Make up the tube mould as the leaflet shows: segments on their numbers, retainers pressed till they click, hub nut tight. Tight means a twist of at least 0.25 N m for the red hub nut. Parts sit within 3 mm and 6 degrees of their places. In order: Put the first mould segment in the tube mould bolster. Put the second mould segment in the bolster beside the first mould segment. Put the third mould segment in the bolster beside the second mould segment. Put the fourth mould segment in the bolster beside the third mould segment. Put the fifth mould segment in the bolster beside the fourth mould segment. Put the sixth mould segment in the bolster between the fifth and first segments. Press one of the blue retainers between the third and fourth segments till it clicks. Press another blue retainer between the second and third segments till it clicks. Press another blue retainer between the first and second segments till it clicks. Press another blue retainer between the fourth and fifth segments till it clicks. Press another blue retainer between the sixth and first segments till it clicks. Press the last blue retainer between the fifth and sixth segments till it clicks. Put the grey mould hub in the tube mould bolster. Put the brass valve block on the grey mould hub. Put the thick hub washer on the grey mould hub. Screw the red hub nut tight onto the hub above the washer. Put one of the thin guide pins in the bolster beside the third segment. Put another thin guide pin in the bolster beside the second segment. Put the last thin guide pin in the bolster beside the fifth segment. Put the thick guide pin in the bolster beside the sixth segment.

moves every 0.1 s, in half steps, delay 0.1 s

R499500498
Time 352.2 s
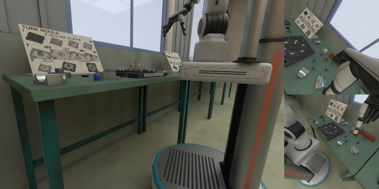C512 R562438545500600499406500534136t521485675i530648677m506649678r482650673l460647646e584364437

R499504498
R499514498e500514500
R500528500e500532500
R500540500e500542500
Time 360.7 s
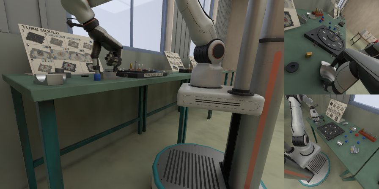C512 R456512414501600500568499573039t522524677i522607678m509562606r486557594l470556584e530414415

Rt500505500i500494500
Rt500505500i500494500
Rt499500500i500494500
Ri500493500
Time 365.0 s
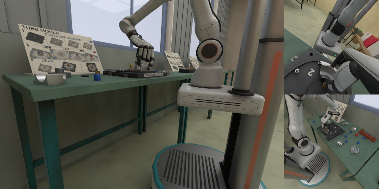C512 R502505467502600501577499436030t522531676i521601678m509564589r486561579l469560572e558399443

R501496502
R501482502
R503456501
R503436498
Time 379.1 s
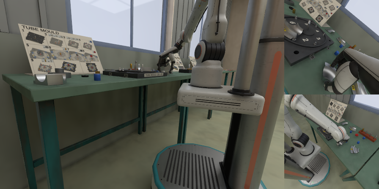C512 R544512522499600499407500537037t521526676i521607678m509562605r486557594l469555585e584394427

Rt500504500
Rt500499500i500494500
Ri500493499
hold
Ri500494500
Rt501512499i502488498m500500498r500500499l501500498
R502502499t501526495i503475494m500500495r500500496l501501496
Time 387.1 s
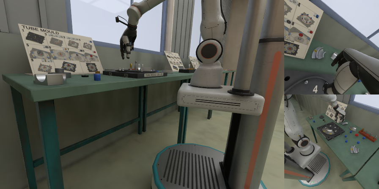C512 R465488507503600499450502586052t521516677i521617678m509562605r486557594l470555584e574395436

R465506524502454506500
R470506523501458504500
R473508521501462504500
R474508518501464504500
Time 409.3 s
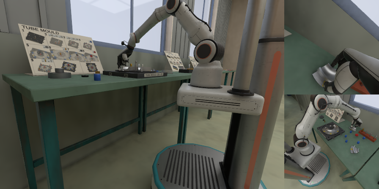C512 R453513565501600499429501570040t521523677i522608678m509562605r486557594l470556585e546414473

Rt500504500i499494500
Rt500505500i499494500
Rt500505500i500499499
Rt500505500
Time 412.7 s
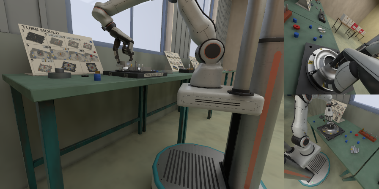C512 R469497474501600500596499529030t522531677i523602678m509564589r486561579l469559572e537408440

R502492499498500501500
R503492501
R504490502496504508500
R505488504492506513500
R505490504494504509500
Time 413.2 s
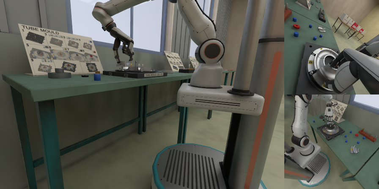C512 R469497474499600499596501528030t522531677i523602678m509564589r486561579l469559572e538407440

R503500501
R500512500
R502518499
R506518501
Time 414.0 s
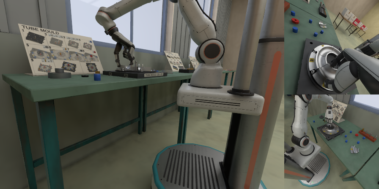C512 R469504474496600496596505526030t522531677i523602678m509564589r486561579l469559572e539407441

R503506501
R503500501
hold
hold
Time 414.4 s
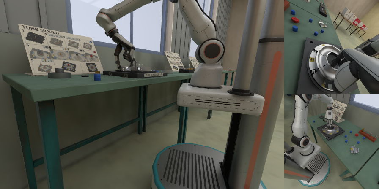C512 R470505474496600496596505526030t522531677i523602678m509564589r486561579l469559572e538407441

R503504501t502518496i501482496
R503500501t501500500i500499500
R503492501t500499500i500501500
R503482501t500499500i500502500
R504450502t500499500i500502500
R511422509500496500500t500498500i501502500
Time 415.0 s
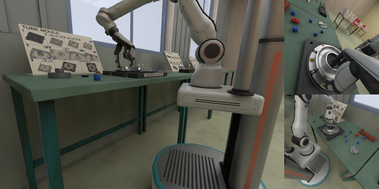C512 R470503474496600496596505526034t522529677i522604678m509564589r486561579l469559572e539407441

R533412531502488499500t500492500i500508500m500498506r500498505l500499502
R556420556502480499500t499487500i499513500m500499508l501497508
R575438577502472499500i499510500m500500508r500498510l500499506
R585460589503466498500m499500509r500498507l500499503
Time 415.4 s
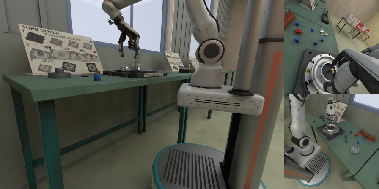C512 R478485483495600496593506537049t521519677i522615678m509563596r486559584l469557578e548402441

R589480594505466497500m499499507r500500505l500500502
R590490593505466497500m500499506r500500503l501500502
R590498593506464498500r500500503l501500502
R590504593506464498500l500500502
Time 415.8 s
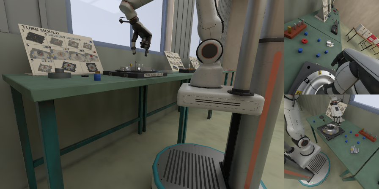C512 R496481503497600496580505560053t521515677i522617678m509562605r486558591l469557581e566396439

R592510595507466495500r500499502l500500502
R590514593508466497500l500500502
R590518593506466498500t500501500
R590522593506466498500l501499501
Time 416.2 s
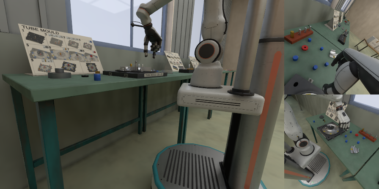C512 R516484524498600496560504580053t521515677i522617678m509562605r486557594l469557583e579394434

R589526592506466498500l501499501
R589530592506466498500
R588532590506466498500
R587536588506466498500
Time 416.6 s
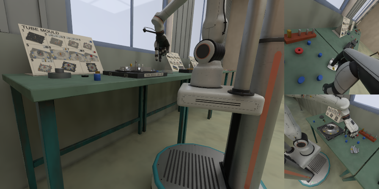C512 R534490545499600496537504593052t521516677i522617678m509562605r486557594l470556584e583394432

R586542587506468498500
R581546583507472500500
R565548567507478500500
R547546548506484498500
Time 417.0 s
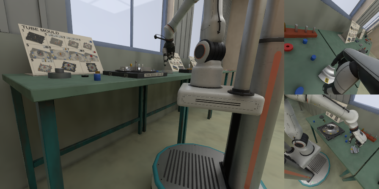C512 R552500563500600496514504599052t521516677i522617678m509562605r486557594l470556584e581395438

R526528524506492498500
R510510508
R502500499504500499500
hold
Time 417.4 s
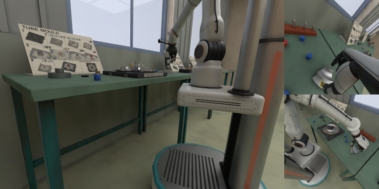C512 R556505568500600498508502600052t521516677i522617678m509562605r486557594l470556584e580395444

hold
hold
hold
hold
R499502498
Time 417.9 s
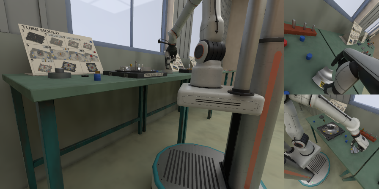C512 R556505568500600499508501600052t521516677i522617678m509562605r486557594l470556584e580395444

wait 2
R500498500
hold
R500500500t500502500i499498500
R501510502t500505500i499495500
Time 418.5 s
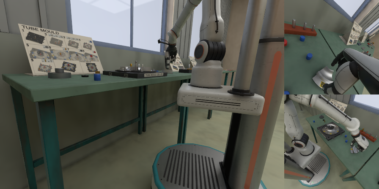C512 R556505568500600499508501600052t521516677i522617678m509562605r486557594l470556584e580395444

R501522504i500495500
R499530503t500504500i500495500
R500530500t500504500i500495500
R500522500t500504500i500495500
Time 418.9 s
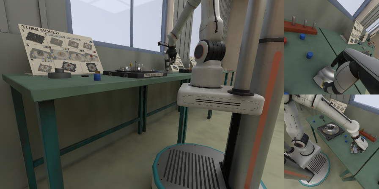C512 R556510569500600499508501600044t521521677i521611678m509562605r486557594l470556584e580396447

R500514500t500504500i500494500
R500506500t500504500i500494500
Rt500505500i500494500
Rt500506500i500494500
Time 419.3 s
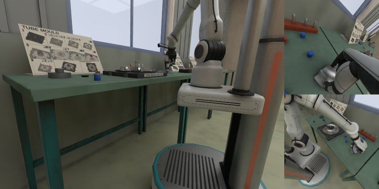C512 R556513569500600499508501600038t521524677i521604678m509562605r486557594l470556584e579396449

Ri500498500
Rt501507500
hold
Rt501507499
Rt500507499
R501500497t500502499i500497499
R499492496t501514498i502484497m500500498r500501498l500500499
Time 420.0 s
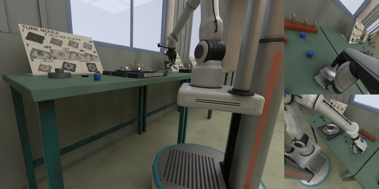C512 R556513569500600499508501600033t521529677i521603679m509562605r486557594l470556584e579396449

R490464482t502526494i503471493m500499495r500500496l500500496
R478434464t503535491i505462489r500500496l501501496
R458418439500502500500t503536490i505464489m500500495r500500496l501501496
R443428413t503528492i505470490m500500495r500500496l501501497
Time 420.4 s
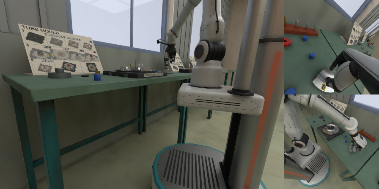C512 R553504564500600500509500600000t523553672i524578673m509561600r486557590l470556580e580395442

R435442401500502500500t501514496i501489496r500500496l501501497
R434450400t498483506i496518507m499500508r500500506l500499506
R456472436t498488506i497514507
R485492479t499492505i498511505
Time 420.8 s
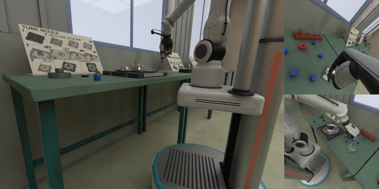C512 R539491544500600502511498599000t522551674i523581675m509561602r486557591l470556581e587395424

R499504498493500500500t500503501i500499501
Rt500508500i500495500
Rt500507500i500495500
R500500500500500500500i500495500
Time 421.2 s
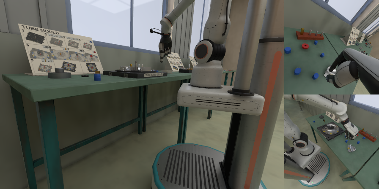C512 R539491543501600500511500599000t521551677i522584678m508562606r486557594l470556585e588395423

Rt500505500i501495500
Rt500505500i501495500
Rt500505500i501494500
Rt500503499i500495499
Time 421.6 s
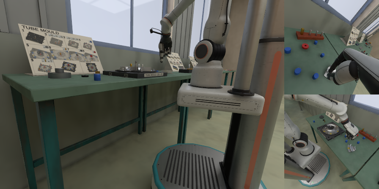C512 R539491543501600500511500599000t521558677i523578679m508562606r486557594l470556585e588395423

Rt502516494i503483494m501500497r499500497l500500498
Rt502524491i504477491m501499495r500500496l501500496
Rt501515495i502486495r500500496l502501496
R502496499t501509497i501492497m500500496r500500497l501501497
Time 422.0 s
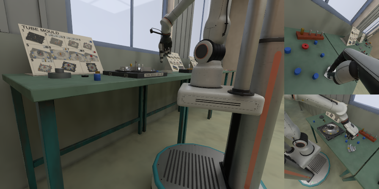C512 R539491543501600500511500599000t521560676i524575678m509561602r486557591l470556582e588395423

R508482509500498500500t500497499i500503499m500500499r500500499l501500500
R519470521500496500500t500477501i498525502m500501503r500500502l501500502
R537490543500492500500t500459501i498543502m500500503r500500503l500500502
R553520563500488500500t500463500i498532500m500500503r500500503l500500503
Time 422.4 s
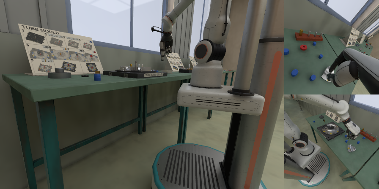C512 R542488546501600500508500600008t521547677i522590680m509561602r486557591l471556581e587395423

R554548565500488500500t500476499i499520498m499500503r499500503
R546562553501490502500t500491499l500499502
R531566535i500504500r500500501
R517560518503498501500
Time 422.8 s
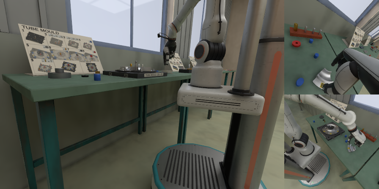C512 R552499559500600498500502600054t521515676i521618678m508561605r486557594l470556584e583394433

R506538505i500499500
Rt500501500
hold
R499498498502500499500i500499499
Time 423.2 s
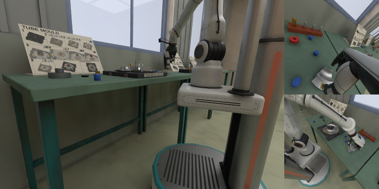C512 R553505560500600499499501600053t521515676i521618679m508561606r486557594l470555585e582395438

hold
hold
hold
R501512497500490500500t500505500i500495500
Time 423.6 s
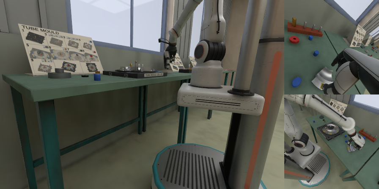C512 R553505560500600499499501600053t521515676i521617678m508561606r486557594l470555585e582394438

R501524497500482500500
R499530498500486500500t500505500i500495500
R499530498500492500500t500504500i500495500
R501524497t500504500i500495500
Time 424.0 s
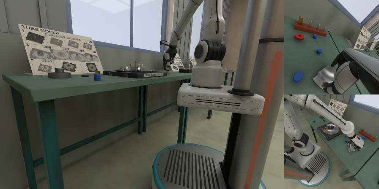C512 R553510560501600499489501599045t521520676i521612678m508561606r486557594l470555585e581395440

R502514499t500504500i500495500
R500506500t500504500i500496500
Rt500504500i500496500
Rt500505500i500496500
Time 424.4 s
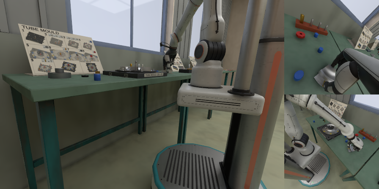C512 R553513560500600499488501599039t521523676i521606678m508561605r486557594l470555585e581395442

Rt500506500i500496500
Ri500496500
Rt501506500i500496500
Rt501506500i500501500
hold
Rt500506500
Rt500501500
